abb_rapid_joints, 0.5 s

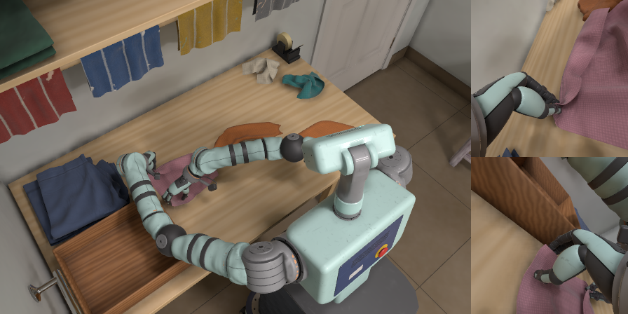R joints 87 -4 -66 45 94 -48 -8, 515 258 827, 4 14 -99, 21 97 14, 35, tips 13 16 104, 18 63 105, 3 63 105. L joints 62 39 -23 54 94 -78 -17, 680 260 823, 1 -1 -100, -70 71 -2, 0, tips 13 -30 105, 18 -40 105, 3 -37 105. Torso joints 193. Base. Camera -114 496 2052, 44 -35 -83, -60 -80 2
T_ROB_R: MoveAbsJ [86.9,-4.1,-65.6,44.6,94.5,-48.4,-8.4], vmax, fine, tool0;
T_ROB_R: g_MoveTo 34.6;
T_ROB_R: Set_thumb [12.7,15.9,104.2];
T_ROB_R: Set_index [17.8,63.0,105.2];
T_ROB_R: Set_middle [3.2,63.2,105.1];
T_ROB_L: MoveAbsJ [61.7,39.0,-23.2,53.8,93.6,-77.8,-16.9], vmax, fine, tool0;
T_ROB_L: g_MoveTo 0.0;
T_ROB_L: Set_thumb [13.4,-29.7,105.5];
T_ROB_L: Set_index [17.9,-40.3,104.9];
T_ROB_L: Set_middle [3.4,-37.0,105.1];
Set_torso [193.5];
Set_base [0.0,0.0,0.0];

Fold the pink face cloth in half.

T_ROB_R: MoveAbsJ [92.4,-1.5,-70.2,46.4,101.3,-50.0,-5.1], vmax, fine, tool0;
T_ROB_R: g_MoveTo 34.2;
T_ROB_R: Set_thumb [12.7,16.2,104.2];
T_ROB_R: Set_index [17.8,62.4,105.4];
T_ROB_R: Set_middle [3.2,63.7,105.2];
T_ROB_L: MoveAbsJ [61.7,38.8,-23.2,53.6,93.5,-77.6,-17.1], vmax, fine, tool0;
T_ROB_L: Set_thumb [17.6,-67.5,83.9];
T_ROB_L: Set_index [14.5,-17.2,91.2];
T_ROB_L: Set_middle [5.1,-25.9,97.8];
